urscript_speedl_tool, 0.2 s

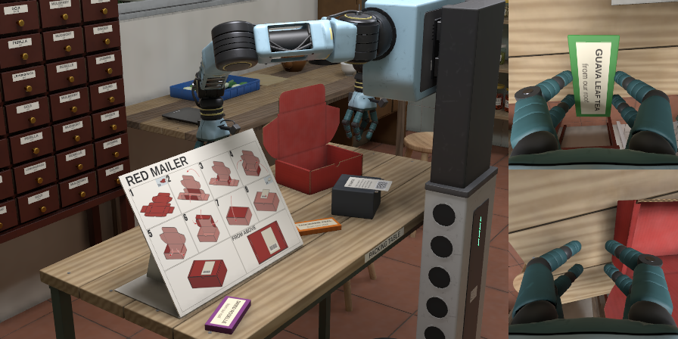R 313 633 2129, -8 99 -7, -75 -10 -65, 30, tips 18 -23 131, 19 23 131, -19 23 131, -19 -23 131. L -110 617 1788, 4 100 -4, -66 -1 -75, 50, tips 18 33 131, 19 -33 131, -19 -33 131, -19 33 131. Base. Camera 739, 0 33 94, 100 1 0

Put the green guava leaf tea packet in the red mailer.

speedl(in_tool([-0.002, -0.002, 0.001, 0.00, 0.00, 0.00]), a=5) # right
rq_move(187) # right
set_thumb([0.000, 0.000, 0.000]) # right
set_index([0.000, 0.000, 0.000]) # right
set_middle([0.000, 0.000, 0.000]) # right
set_ring([0.000, 0.000, 0.000]) # right
speedl(in_tool([-0.012, -0.145, -0.012, 0.00, 0.00, 0.00]), a=5) # left
rq_move(175) # left
set_thumb([0.000, 0.000, 0.000]) # left
set_index([0.000, 0.000, 0.000]) # left
set_middle([0.000, 0.000, 0.000]) # left
set_ring([0.000, 0.000, 0.000]) # left
set_base([0.000, 0.000, 0.00])
